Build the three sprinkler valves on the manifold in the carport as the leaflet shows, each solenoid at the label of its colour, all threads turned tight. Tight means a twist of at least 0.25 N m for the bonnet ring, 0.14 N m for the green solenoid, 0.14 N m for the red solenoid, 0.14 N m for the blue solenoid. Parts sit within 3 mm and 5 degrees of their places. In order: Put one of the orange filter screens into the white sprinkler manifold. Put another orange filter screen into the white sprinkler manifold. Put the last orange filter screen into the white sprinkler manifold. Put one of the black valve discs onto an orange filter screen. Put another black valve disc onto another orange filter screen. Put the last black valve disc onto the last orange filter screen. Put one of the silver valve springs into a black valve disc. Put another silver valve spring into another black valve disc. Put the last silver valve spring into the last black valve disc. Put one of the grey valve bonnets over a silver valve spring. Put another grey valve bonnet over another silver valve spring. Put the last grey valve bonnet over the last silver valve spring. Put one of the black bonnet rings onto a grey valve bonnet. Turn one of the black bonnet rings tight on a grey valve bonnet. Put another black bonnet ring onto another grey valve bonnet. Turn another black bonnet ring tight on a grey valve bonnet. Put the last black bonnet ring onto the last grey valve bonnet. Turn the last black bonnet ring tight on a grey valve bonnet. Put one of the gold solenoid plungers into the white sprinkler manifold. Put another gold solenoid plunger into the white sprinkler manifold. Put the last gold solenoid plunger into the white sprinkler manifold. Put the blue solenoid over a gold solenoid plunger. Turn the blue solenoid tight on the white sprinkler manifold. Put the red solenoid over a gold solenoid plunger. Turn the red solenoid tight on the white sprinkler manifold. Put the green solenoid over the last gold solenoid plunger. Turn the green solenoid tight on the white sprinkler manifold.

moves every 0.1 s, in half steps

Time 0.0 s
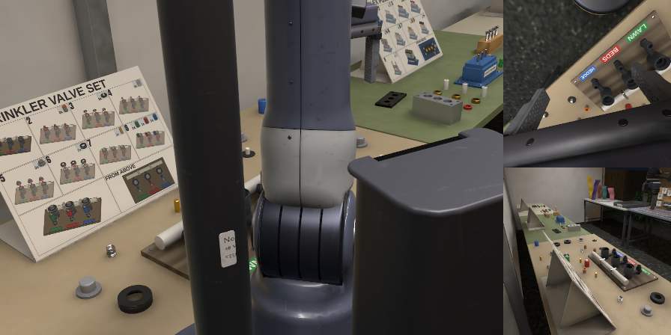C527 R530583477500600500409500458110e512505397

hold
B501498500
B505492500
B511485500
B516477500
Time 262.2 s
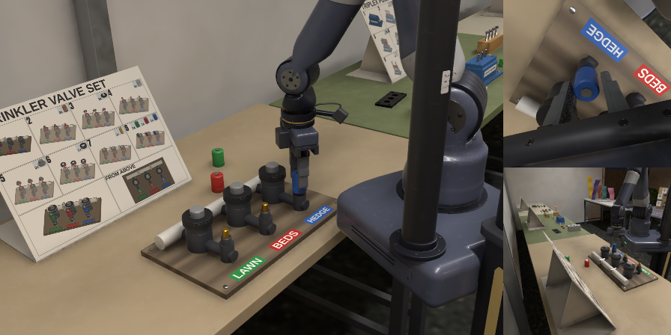C527 R517647516500600500535500406038e550511501

R502500502502388500500
R500500500500390500500
R500498500500390500500
R502498500500420500500
R502498500500464500500
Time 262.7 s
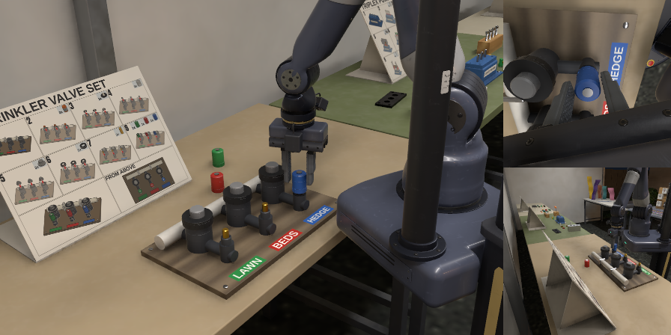C527 R517647516500600500595500468038e550511501

R502500500
R502500500500500500484
hold
hold
hold
hold
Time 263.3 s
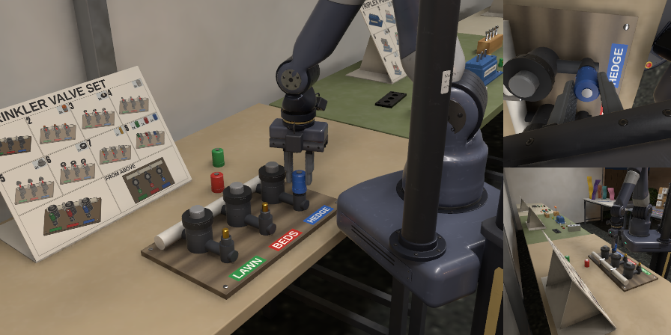C527 R517647516500600500595500468030e550511501

R500500500500528500500
R500500500500574500490
R500500500500602502500
R500500500500608502500
R500500500500612500500
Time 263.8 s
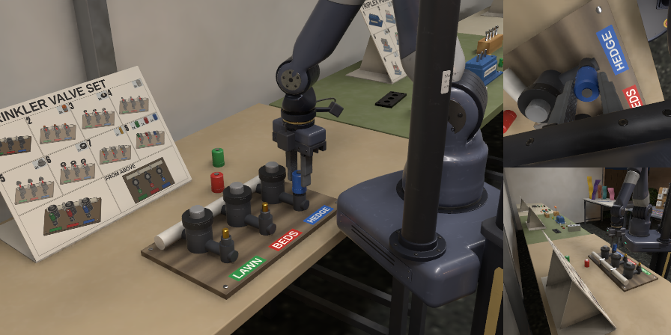C527 R517647516500600500555500416029e550511501

R500500500500610500500
R502500500500608502500
R502500500500610502500
R500500500500612500500
R500500500500610500500
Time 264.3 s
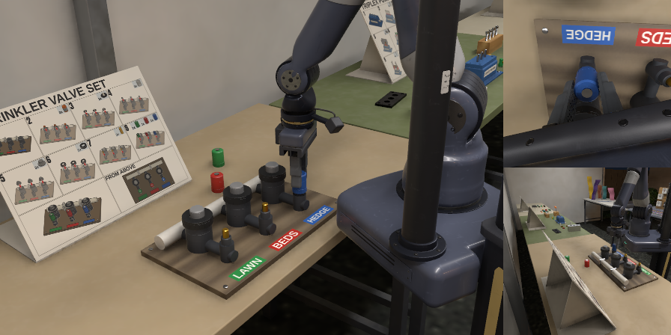C527 R517647516500600500455500411029e549511502

R500500500500610502500
R500500500500610502500
R500498500500610502500
R500498500500612502500
R500498500500612502500
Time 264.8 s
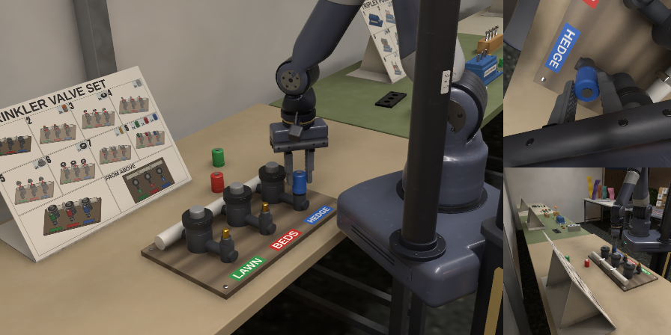C527 R517647516501600500400500494029e549512502

R500498500500610502500
R500498500500610502500
R500498500500610502500
R500498500500612502500
R500498500500612502500
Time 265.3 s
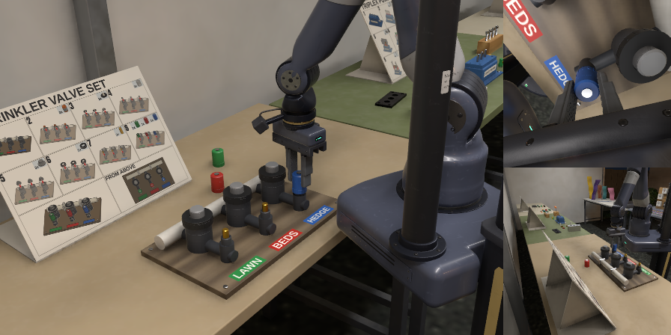C527 R517647516501600500445501583029e549512502

R500498500500610502500
R500498500500608502500
R500498500502580502500
R500498500502536500500
hold
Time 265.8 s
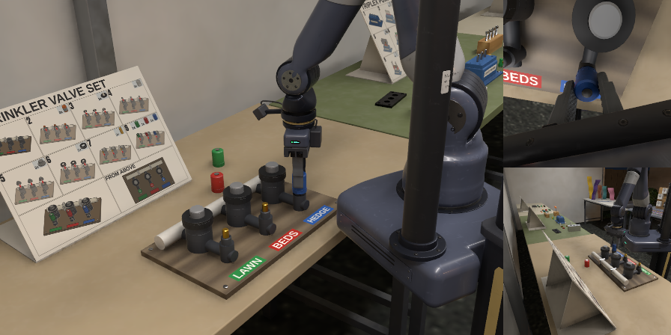C527 R517647516500600500520500598029e549512502

hold
R500498500500498500510
R500498500500498500508
hold
R502500500502474500500
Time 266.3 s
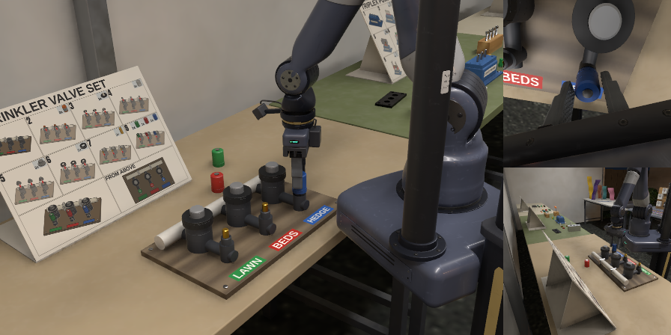C527 R517647516500600500520500598037e549512502

R502500500502434500500
R502500500500406500500
R502498500500394500500
R502498500500390500500
R502500500500390500500
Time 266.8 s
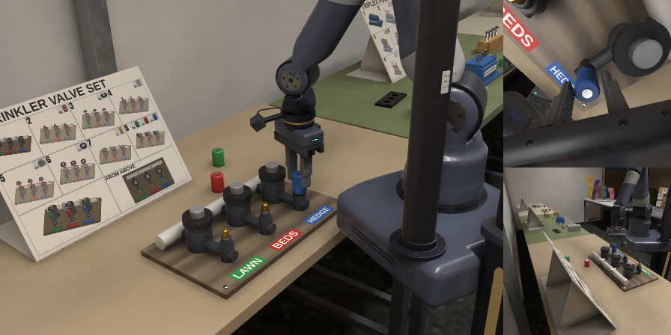C527 R517647516500600500440500580037e549511501

R502500500500390500500
R502500500500390500500
R502498500500388500500
R502500500500390500500
R502500500500390500500
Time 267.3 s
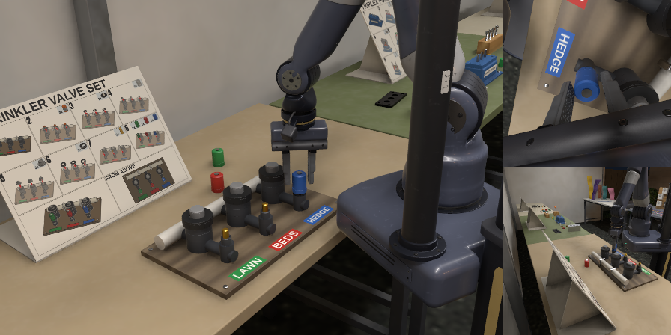C527 R517647516500600500401500488037e549511502

R502500500500390498500
R502498500500388498500
R502498500500390500500
R502498500500390500500
R502500500500390500500
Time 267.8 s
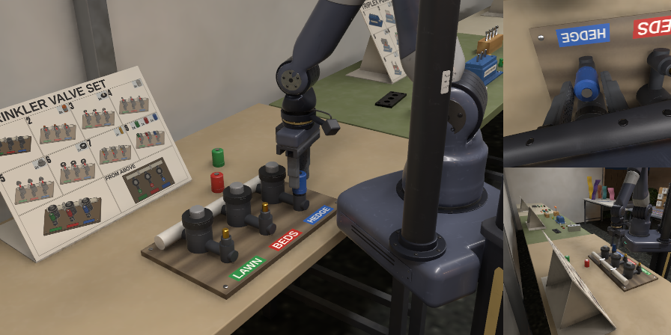C527 R517647516500600500460500408037e549511502

R500500500500390500500
R502500500500390500500
R502498500500392500500
R502498500500398500500
R502500500502428500500
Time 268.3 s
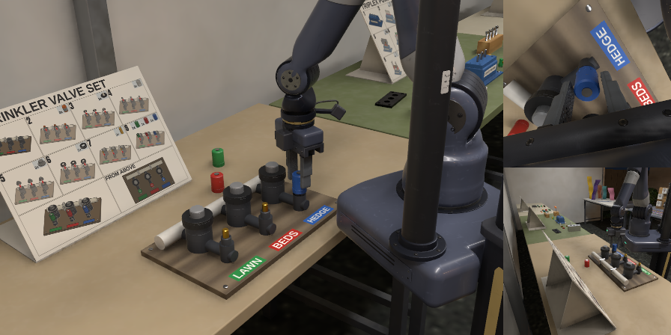C527 R517647516500600500557500418037e549511502

R502500500502468500500
R502500500500492500500
R500498500500500500484
hold
hold
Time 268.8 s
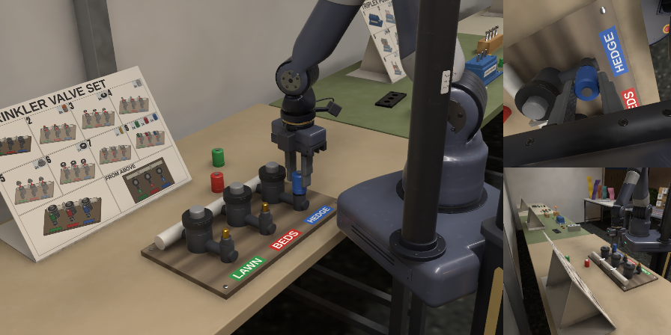C527 R517647515500600500568500427030e549511501

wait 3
R502500500500500500490
hold
R502500502
R504502502
hold
hold
R504502502500534500500
R504502502500570502500
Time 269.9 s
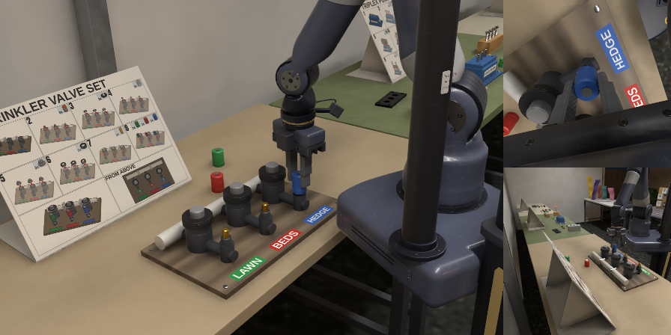C527 R517647515500600500554500416029e549511501

R504502502500592502500
R504502502500606500500
R504502502500610500500
R504502502500610502500
R504502500500612502500
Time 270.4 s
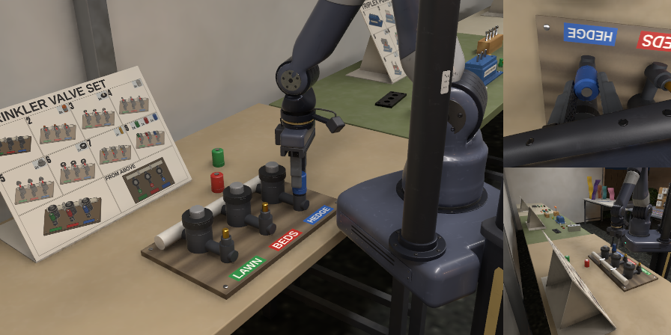C527 R517647516500600500460500408029e549512502

R504502500500612500500
R504502500498612500500
R504502500498612502500
R502502500500612502500
R502502500500610502500
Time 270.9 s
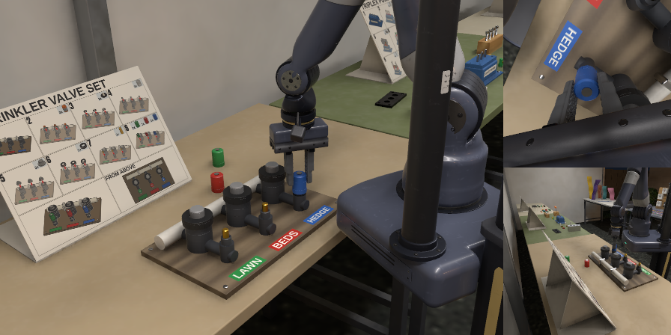C527 R517647516500600500401500488029e549512502

R502502500500612502500
R502502500500614502500
R500502500500612502500
R500502500500610502500
R500502500500600502500
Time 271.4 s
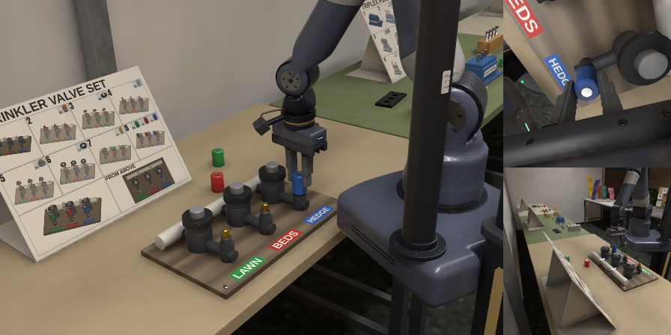C527 R517647516501600500439501579029e549512502

R500502500500584502500
R500502500500556502500
R500502500500530502500
R500502500500520502500
R500502502500518502500
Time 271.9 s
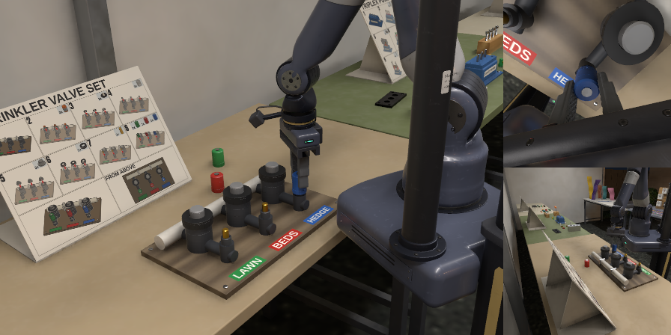C527 R517647516501600500474501596029e549512502

R500502502502512502500
R500502502502508502500
R500502502500508500500
R500502502500508500500
R500502502500508502500
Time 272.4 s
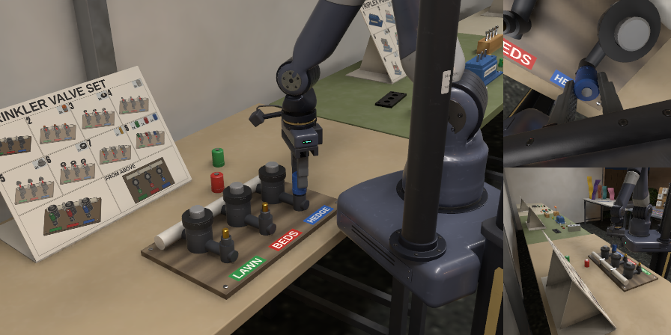C527 R517647516500600500480500598029e549512502

R500502502500508502500
R500502502500506500500
R502500500500498500500
hold
hold
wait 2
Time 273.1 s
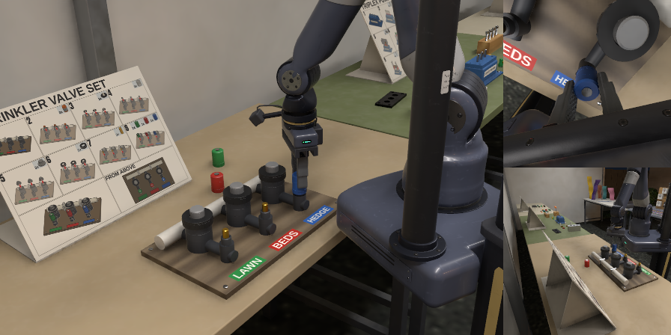C527 R517647516500600500482500598029e549512502

R502500500500504500500
R502500502500508500500
hold
hold
R502500500500502500510
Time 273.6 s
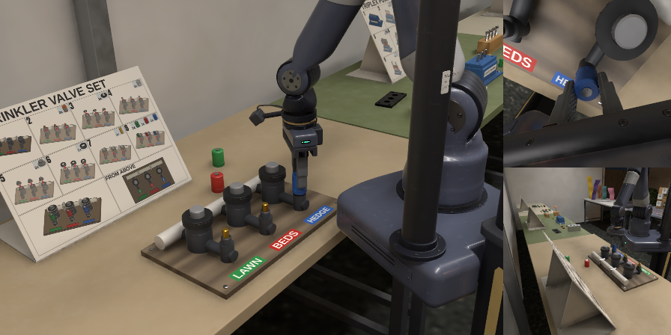C527 R517647516500600500484500599029e549512502

R502500500500502500509
hold
hold
R500494502
R502476500
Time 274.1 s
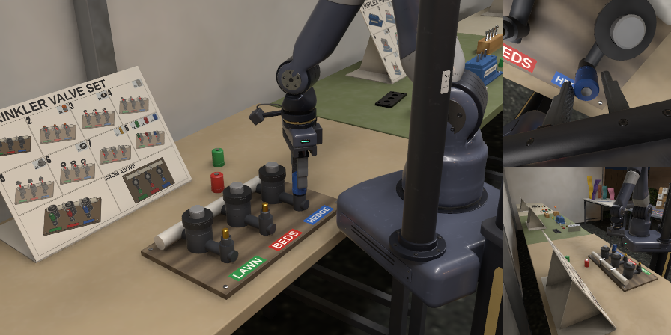C527 R517646516500600500485500599038e550511502

R500456502500498500500
R489448509502482500500
R474452517500462500500
R461472526500442500500
R450492535500428500508
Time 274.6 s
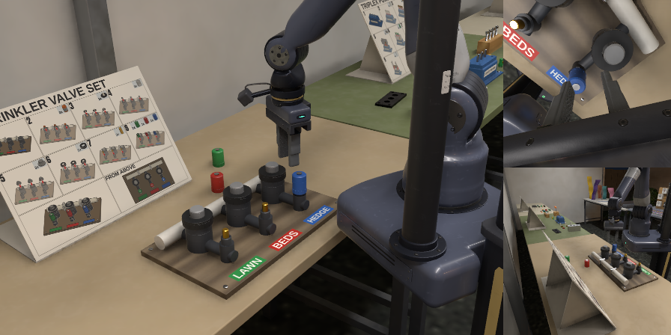C527 R510636520500600500453500588038e557509499

R446502536500422500500
R446504536500422500500
R448502536500422500500
R446502536500422500500
R446504536500420500500
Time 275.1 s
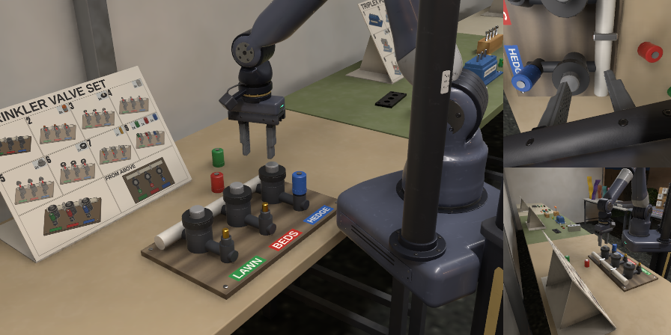C527 R494637530501600500406501533046e545514505

R448508536502422500500
R450512535502422502500
R450518533500420502500
R450522533500422500500
R450526533500422500500
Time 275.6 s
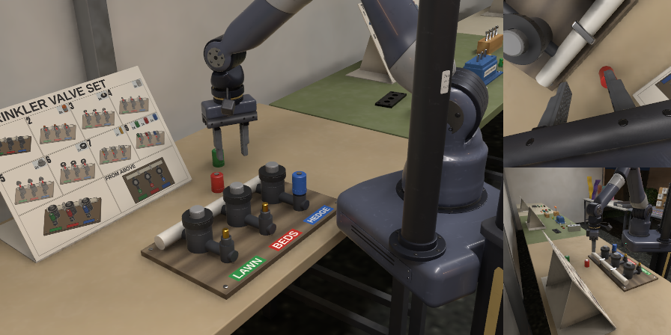C527 R480642539500600500408500460046e534522512

R452528533500422500500
R456532531500424500500
R470532521502446502500
R483530510502470502500
R494516503
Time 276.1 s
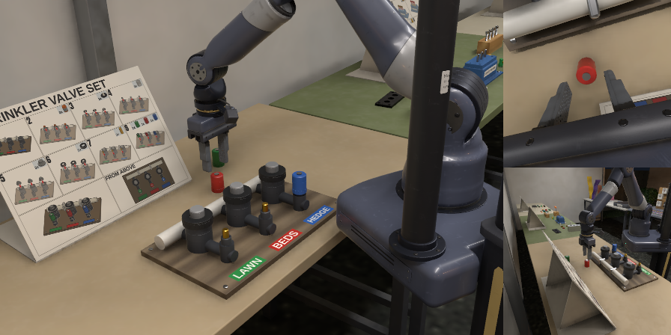C527 R470650544500600500438500421046e524531517

hold
hold
R504498500500500500500
hold
R504508500
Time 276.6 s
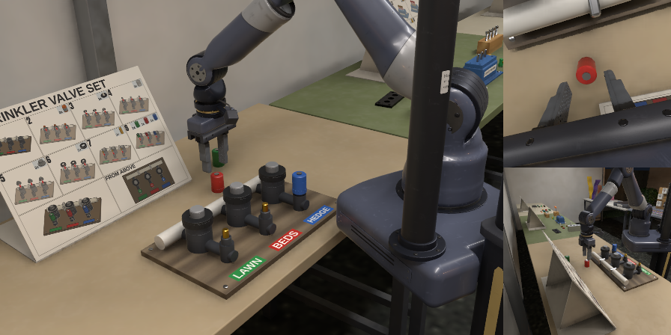C527 R471651545500600500438500421046e524532517

R504522498
R504532498
R504534498
R504530500
R502524500
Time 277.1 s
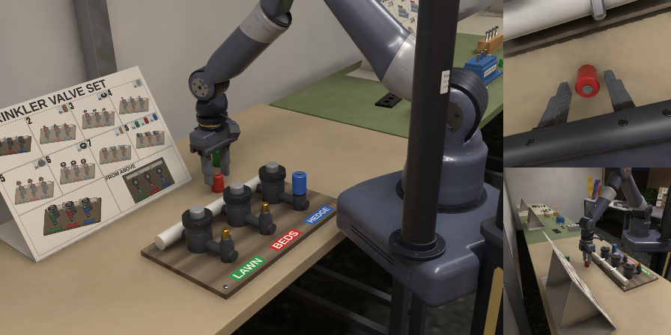C527 R471659545500600500438500421046e520536519

R502516500500502502475
hold
R502498500500500500500
R502498498
hold
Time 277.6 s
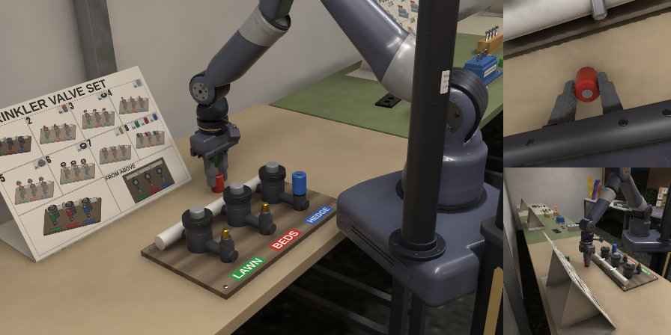C527 R471661544500600500438500422029e520537520

hold
R502488498
R502468498
R507448491500486500500
R515434475500460500500
R523430460500440500500
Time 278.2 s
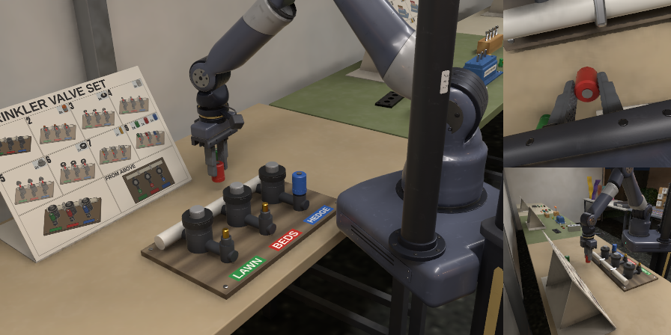C527 R472651542500600500449500414029e525530516

R528436447500430500500
R533446439500428500500
R538450432500428500500
R540456428500428498500
R538464428500428498500
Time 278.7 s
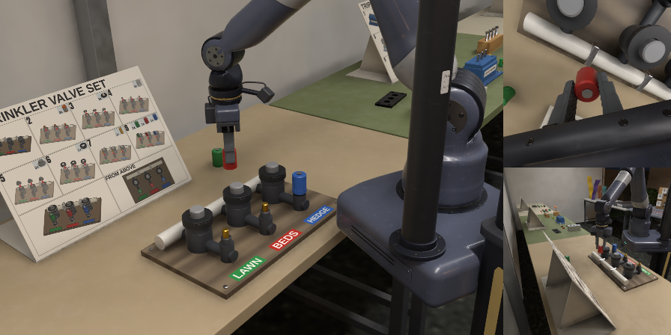C527 R482636525500600500514500401029e538517504

R539472424498428500500
R543482422498428500500
R543492420500426500500
R541498422500428500500
R540504426500432500500
